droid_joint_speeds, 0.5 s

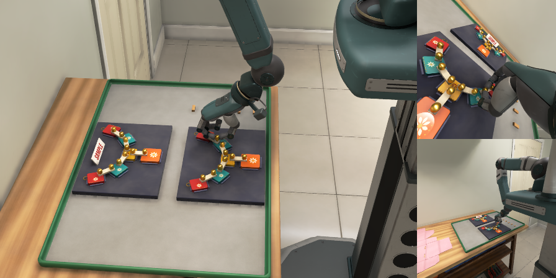R joints 2 71 132 -60 0, 403 6 37, 0 0 -100, 100 -3 0, 1, tips 18 34 106, 18 57 108, 7 44 68. Torso joints 875. Base. Camera 317 1045 945, 8 -75 -66, -100 -10 -1

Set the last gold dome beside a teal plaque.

[0.00, 0.04, -0.03, -0.01, 0.00, 1.00, 0.000, 0.000, 0.000, 0.000, 0.000, 0.000, 0.000, 0.000, 0.000, 0.000, 0.000, 0.000, 0.000]
